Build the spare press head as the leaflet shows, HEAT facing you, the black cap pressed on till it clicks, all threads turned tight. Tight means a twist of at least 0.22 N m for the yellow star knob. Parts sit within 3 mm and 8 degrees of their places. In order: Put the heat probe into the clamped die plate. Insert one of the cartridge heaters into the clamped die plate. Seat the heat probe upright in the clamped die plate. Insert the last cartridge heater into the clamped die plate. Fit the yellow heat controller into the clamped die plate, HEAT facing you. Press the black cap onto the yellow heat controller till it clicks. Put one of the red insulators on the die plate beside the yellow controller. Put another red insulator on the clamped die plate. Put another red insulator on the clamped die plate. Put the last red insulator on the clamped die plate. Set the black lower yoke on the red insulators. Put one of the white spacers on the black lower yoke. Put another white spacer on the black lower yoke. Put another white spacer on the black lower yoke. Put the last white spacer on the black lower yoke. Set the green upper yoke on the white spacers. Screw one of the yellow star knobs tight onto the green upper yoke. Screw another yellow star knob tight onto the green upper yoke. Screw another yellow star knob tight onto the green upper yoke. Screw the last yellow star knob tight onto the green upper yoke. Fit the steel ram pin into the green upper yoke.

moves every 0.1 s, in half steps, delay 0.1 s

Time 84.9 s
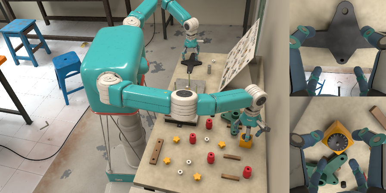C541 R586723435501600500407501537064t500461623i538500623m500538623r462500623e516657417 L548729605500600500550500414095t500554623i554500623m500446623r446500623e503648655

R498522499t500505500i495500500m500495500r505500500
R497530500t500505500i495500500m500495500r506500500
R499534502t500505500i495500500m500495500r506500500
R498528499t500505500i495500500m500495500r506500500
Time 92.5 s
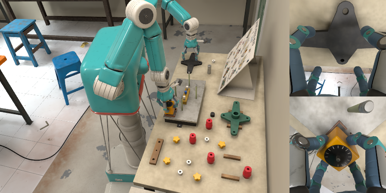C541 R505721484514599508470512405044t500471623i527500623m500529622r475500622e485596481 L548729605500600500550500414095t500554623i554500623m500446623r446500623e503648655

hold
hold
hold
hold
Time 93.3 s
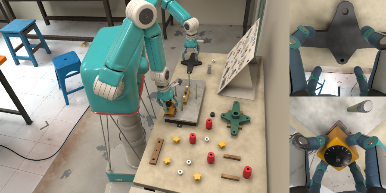C541 R505720484514599507470511405045t500471623i527500623m500529623r474500623e485595479 L548729605500600500550500414095t500554623i554500623m500446623r446500623e503648655

R503486502492500514500
R508488503491500516500e533502427
R506488502492500517500e533510430
R504492501e522508459
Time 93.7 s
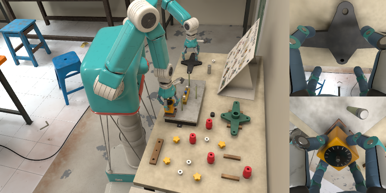C541 R505717484506600503469505405045t500471623i527500622m500529623r474500623e489594468 L548729605500600500550500414095t500554623i554500623m500446623r446500623e503648655

hold
hold
hold
hold
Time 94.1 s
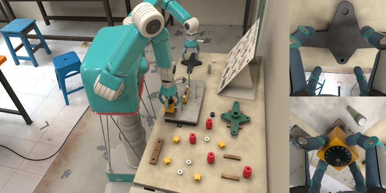C541 R506717484501600501468502405045t500471623i527500622m500529623r474500623e491595463 L548729605500600500550500414095t500554623i554500623m500446623r446500623e503648655

hold
R498498499501498496500
R498502496506496489500
R496504495509494484500
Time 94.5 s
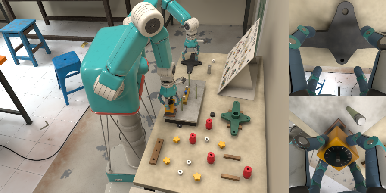C541 R506717484503600502469503405045t500471623i527500622m500529623r474500623e491595464 L548729605500600500550500414095t500554623i554500623m500446623r446500623e503648655

R496504495508496486500
R494502498508496489500e487502533
R497502498507496490500
R501506496e506508505
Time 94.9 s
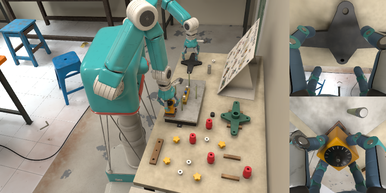C541 R506718483513599509474512404045t500471623i527500622m500529623r474500623e487594473 L548729605500600500550500414095t500554623i554500623m500446623r446500623e503648655

R500508497500500497500e512510501
R498506499i481499492m499480493r519499493e509508502
Re506504502
R497500500
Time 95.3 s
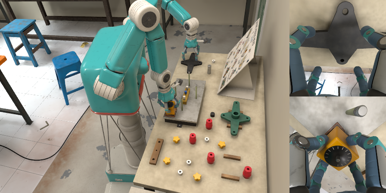C541 R506720483515598509474513404045t500471623i527500622m500529623r474500623e488596474 L548729605500600500550500414095t500554623i554500623m500446623r446500623e503648655

hold
hold
R498496499
hold
Ri481499492m499480493r519499492
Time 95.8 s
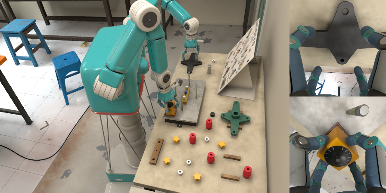C541 R506720483515598509474513404045t500471623i527500622m500529623r474500623e489596475 L548729605500600500550500414095t500554623i554500623m500446623r446500623e503648655

Ri481499492m499480493r519499492
R498492499i481499492m499480493r519499492
R500484500i481499491m499480492r519499492
R500482500498500506500i481499492m499479492r519499492
R500484503493500512500i481499492m499479492r519499492
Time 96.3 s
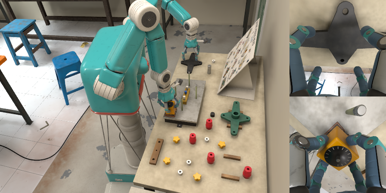C541 R506719483515598509474513404045t500472623i527500622m500529623r474500623e488595473 L548729605500600500550500414095t500554623i554500623m500446623r446500623e503648655

R503488502489498517500i481499492m499479492r519499492e507500470
R505490504489498517500i481499492m499479492r519499492
R504492501493500512500i481499492m499479492r519499492
Ri481499492m499479492r519499492
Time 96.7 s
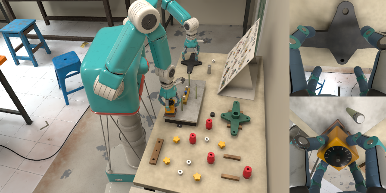C541 R506717483504600503474504404045t500472623i527500622m500529623r474500623e489594467 L548729605500600500550500414095t500554623i554500623m500446623r446500623e503648655

Ri481499492m499480492r519499492
R497496500i481499492m498479492r519499492
Ri481499492m498479492r519499492
Ri481499492m498479492r519499492
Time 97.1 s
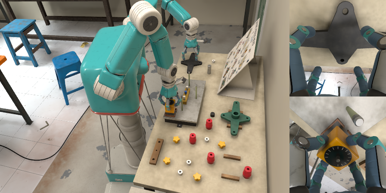C541 R506717483501600502473503404045t500471623i527500622m500529623r474500623e489594466 L548729605500600500550500414095t500554623i554500623m500446623r446500623e503648655

Ri481499492m498480492r519499492
R499498502i481499492m498480492r519499492
Ri481499492m498479492r519499492
R500498500i481499492m498480492r519499492
R500498500i481499492m498480492r519499492
Ri481499492m498480492r519499492
R497498500502500497500i481499492m498480492r519499492
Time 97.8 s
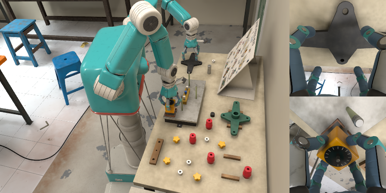C541 R507717483501600502473503404045t500471623i527500622m500529623r474500623e489594466 L548729605500600500550500414095t500554623i554500623m500446623r446500623e503648655

R496504499507500488500i481499492m498480492r519499492
R492508497512502481500i481499492m498480492r519499492
R492508497511502483500i481499492m498480492r519499492
R496506499506500489500i481499492m498480492r519499492
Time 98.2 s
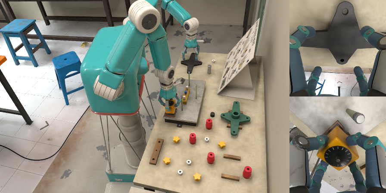C541 R506718483509599507473509404045t500471623i527500622m500529623r474500623e488594470 L548729605500600500550500414095t500554623i554500623m500446623r446500623e503648655

R498508499i481499492m498480492r519499492
R498506499i481499492m498480492r519499492
Ri481499492m498480492r519499492
R496498499i481499492m498480492r519499492
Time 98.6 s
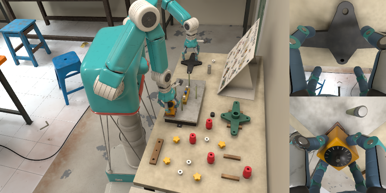C541 R506720483514599510474513404045t500471623i527500622m500529623r474500623e488596474 L548729605500600500550500414095t500554623i554500623m500446623r446500623e503648655

R494498498i481499492m498480492r519499492e505502494
R494502498i481499492m498480492r519499492
R495508496499500502500i481499492m498480492r519498492
R497508498495500506500i481498492m498480492r519498492
